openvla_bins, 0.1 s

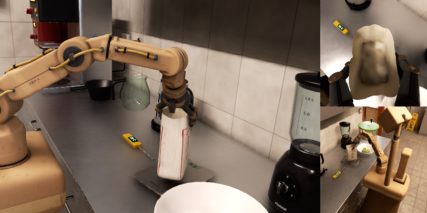R 48 35 861, 9 61 79, 97 13 -21, 70, tips 0 -42 122, 10 42 123, -10 42 123. Camera 1416, 5 -95 -32

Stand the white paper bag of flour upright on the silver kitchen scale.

127 132 129 128 128 128 133 128 128 128 128 128 128 128 128 128
